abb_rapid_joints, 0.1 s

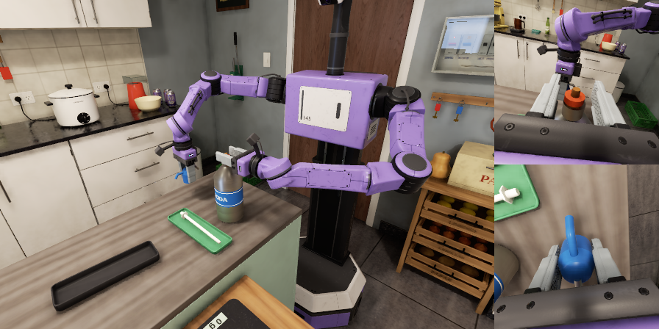R joints 106 60 60 94 -56 -89 -115, 525 -345 98, -1 0 -100, -15 -99 0, 44. L joints 63 24 106 85 141 41 -96, 513 -140 245, -5 -100 -1, -100 5 0, 46. Torso joints 767. Base. Camera 1055 404 588, -68 -58 -45, -63 77 -3
T_ROB_R: MoveAbsJ [106.4,60.1,60.2,93.9,-56.3,-88.7,-114.7], vmax, fine, tool0;
T_ROB_R: g_MoveTo 43.6;
T_ROB_L: MoveAbsJ [63.4,23.5,106.1,85.0,141.1,41.1,-96.0], vmax, fine, tool0;
T_ROB_L: g_MoveTo 45.8;
Set_torso [766.7];
Set_base [0.0,0.0,0.0];

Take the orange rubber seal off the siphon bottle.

T_ROB_R: MoveAbsJ [100.5,59.0,58.0,90.9,-61.9,-79.2,-116.5], vmax, fine, tool0;
T_ROB_R: g_MoveTo 33.3;
T_ROB_L: MoveAbsJ [62.9,23.5,106.5,85.2,141.3,41.0,-96.4], vmax, fine, tool0;
T_ROB_L: g_MoveTo 20.8;
Set_base [0.1,0.0,0.0];
